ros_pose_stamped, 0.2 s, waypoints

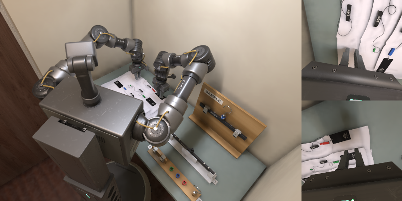R 496 -131 76, 0 0 -100, -51 -86 0, 19. L 616 81 45, 0 0 -100, -87 49 0, 16. Base. Camera -301 -364 1005, 60 22 -77, 38 -92 3
right_pose: {position: {x: 0.4959, y: -0.1315, z: 0.0762}, orientation: {x: -0.964, y: 0.264, z: 0.001, w: 0.001}}
right_gripper: {position: 0.0188}
left_pose: {position: {x: 0.6156, y: 0.0809, z: 0.0454}, orientation: {x: -0.503, y: 0.864, z: -0.002, w: 0.001}}
left_gripper: {position: 0.0158}
base: {forward: 0.0000, left: 0.0000, turn_left: 0.000}

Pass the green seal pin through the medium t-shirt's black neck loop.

right_pose: {position: {x: 0.4979, y: -0.1317, z: 0.0757}, orientation: {x: -0.964, y: 0.266, z: 0.001, w: 0.001}}
left_pose: {position: {x: 0.6173, y: 0.0806, z: 0.0446}, orientation: {x: -0.503, y: 0.865, z: -0.002, w: 0.001}}
base: {forward: -0.0173, left: -0.0001, turn_left: 0.016}
